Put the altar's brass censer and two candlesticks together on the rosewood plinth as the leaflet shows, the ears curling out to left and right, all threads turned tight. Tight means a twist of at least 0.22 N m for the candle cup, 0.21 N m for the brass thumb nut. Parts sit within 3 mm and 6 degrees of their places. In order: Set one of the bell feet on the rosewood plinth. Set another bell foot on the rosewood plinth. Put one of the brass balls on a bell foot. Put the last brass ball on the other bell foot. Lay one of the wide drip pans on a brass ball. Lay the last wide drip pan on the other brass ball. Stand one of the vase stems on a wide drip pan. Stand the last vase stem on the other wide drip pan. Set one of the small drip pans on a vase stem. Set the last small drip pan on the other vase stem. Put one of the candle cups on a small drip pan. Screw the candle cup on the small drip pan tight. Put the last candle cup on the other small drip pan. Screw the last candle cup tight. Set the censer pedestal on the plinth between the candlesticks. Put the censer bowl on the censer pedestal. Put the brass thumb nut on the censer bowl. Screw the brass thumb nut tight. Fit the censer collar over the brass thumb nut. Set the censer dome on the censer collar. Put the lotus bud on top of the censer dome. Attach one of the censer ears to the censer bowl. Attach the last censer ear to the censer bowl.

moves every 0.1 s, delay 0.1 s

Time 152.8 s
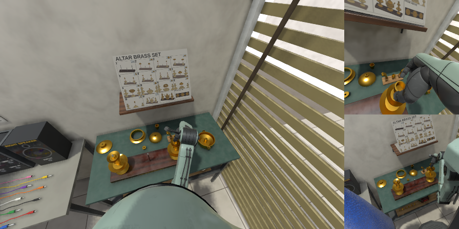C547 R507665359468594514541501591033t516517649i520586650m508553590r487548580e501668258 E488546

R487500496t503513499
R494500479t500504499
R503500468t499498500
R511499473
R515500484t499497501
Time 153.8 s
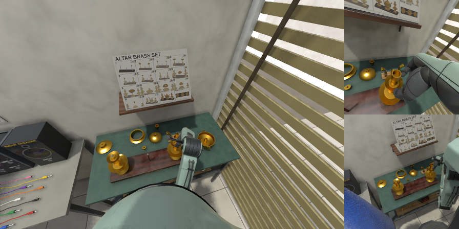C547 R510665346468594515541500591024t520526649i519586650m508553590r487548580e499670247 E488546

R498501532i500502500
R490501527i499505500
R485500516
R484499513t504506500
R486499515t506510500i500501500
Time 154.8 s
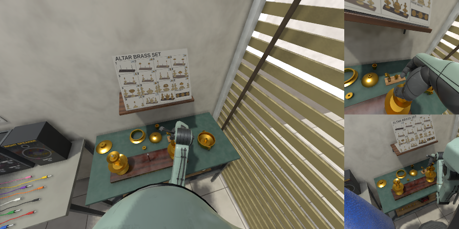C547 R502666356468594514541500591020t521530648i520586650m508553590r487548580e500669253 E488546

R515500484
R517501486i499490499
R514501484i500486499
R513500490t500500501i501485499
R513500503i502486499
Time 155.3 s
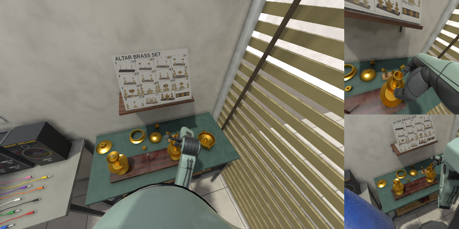C547 R509665346468594515541500591028t520526648i518593650m508553590r487548580e499669246 E488546

R506500521i500494499
R497501533i500502500
R490501527i499505501
R485500515
R484499513t504506499
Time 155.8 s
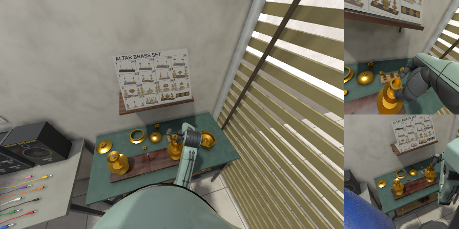C547 R510666355468594513541501591029t516520649i520584650m508553590r487548580e501668255 E488546

R486499515t506510499i500501500
R486500509t505512499
R487501497t503512499
R494500479t501504500
R503499467t499499500
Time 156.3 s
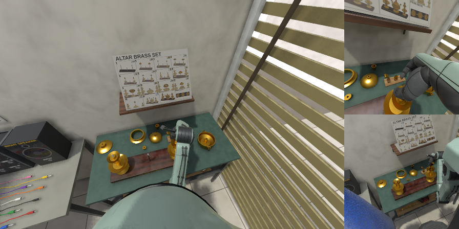C547 R502666359468594514541500591022t521528648i520586650m508553590r487548580e500668256 E488546

R510499473t498497500
R515500484t498497500
R517501486i499490499
R515501484i500485498
R513500490i501484498
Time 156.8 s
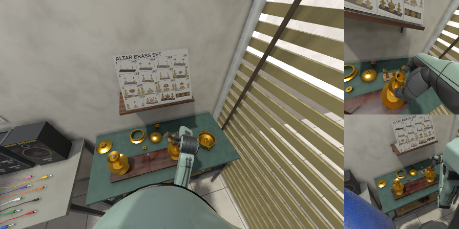C547 R508666347468594515541500591029t520527649i519596651m508553590r487548580e499669246 E488546

R512499503i501486498
R505500522i500495499
R498502533i499503501
R490501527i499505501
R485499515
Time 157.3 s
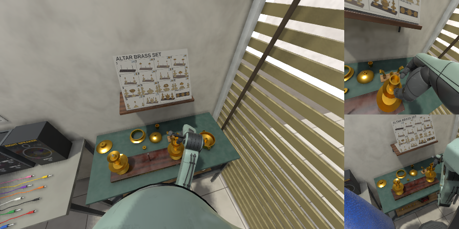C547 R512666354468594514541500591022t519526649i520582649m508553590r487548580e502669253 E488546

R484499513t505506500i500502500
R485500515t507510500
R486500509t506512499
R487500497t503512499
R494500479t501504499
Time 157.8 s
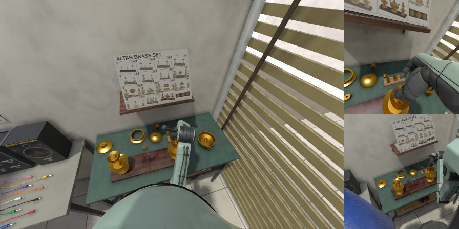C547 R504666360468594514541500591025t521526649i520586650m508553590r487548580e501668258 E488546

R503499467t499498500
R511499473t498496500
R515501485
R516501486i499490499
R514500484i499486499
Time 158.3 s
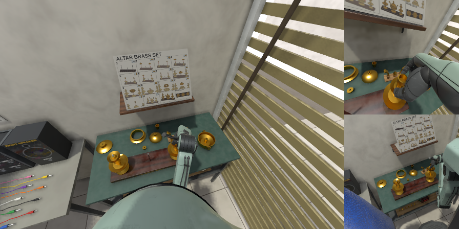C547 R505665350468594515541499591029t520527648i520597651m508553590r487548580e500669249 E488546

R513499491i501484499
R512498503i502486498
R508499507
R504501505i500502500
Ri499505501
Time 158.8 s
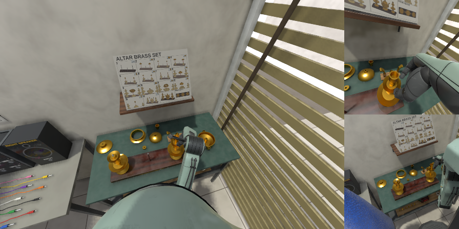C547 R513665348468594514541500591021t520526648i520580649m508553590r487548580e501669249 E488546

Ri499505501
hold
hold
R500500501i500501500
hold
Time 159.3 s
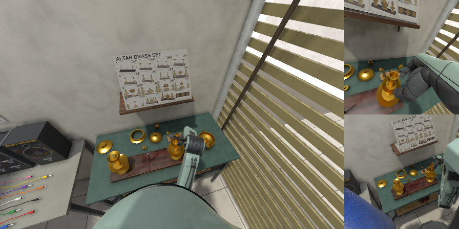C547 R513665348468594514541500591024t520526648i520585650m508553590r487548580e501669249 E488546

hold
hold
R495501512
R490502524
R487502524
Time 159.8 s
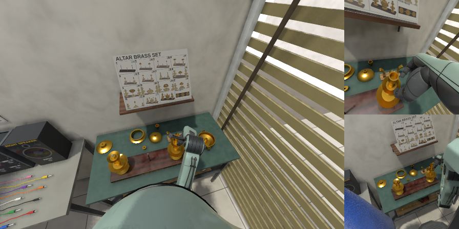C547 R512665350468594514541500591024t520526648i520586650m508553590r487548580e501669251 E488546

R486501519
R486500516t502503500
R487500516t503508500
R488500505t503510500
R491500490t501508500
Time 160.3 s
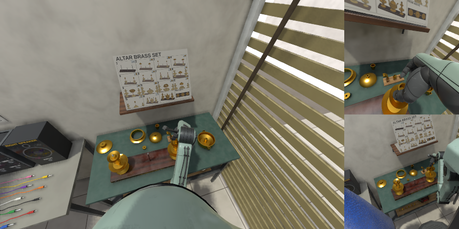C547 R505666361468594514541500591029t519521649i520586650m508553590r487548580e501668259 E488546

R498500479t500503500
R506499475t499499500
R512500478t499497500
R514501483
R515501483i500493499
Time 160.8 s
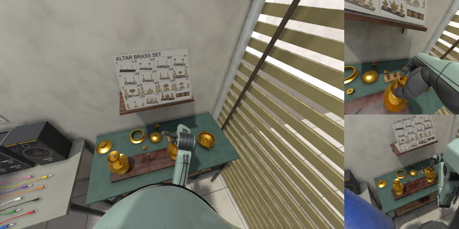C547 R505665352468594515541499591026t520527649i520593651m508553590r487548580e500669250 E488546

R513500483i500488499
R511500494i501487499
R509500509i501490499
R502500521i500498500
R494501525i500503500
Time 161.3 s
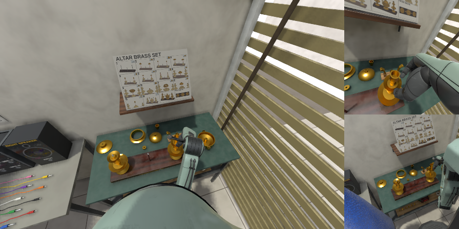C547 R512666349468594515541500591023t520526649i520583649m508553590r487548580e500669250 E488546

R488501522
R486499516
R486499516t502504500
R487499517t503507499
R488500506t503510499
